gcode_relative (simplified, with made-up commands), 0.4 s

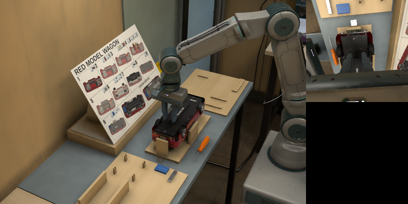R 460 197 135, 0 0 -100, 100 1 0, 24. Camera -48 1219 983, 40 -72 -57, -88 -48 -2

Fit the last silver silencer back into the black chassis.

G91 G1 X-54.8 Y90.4 Z-21.1 A0.3 B-0.2 C0.0 S24.0
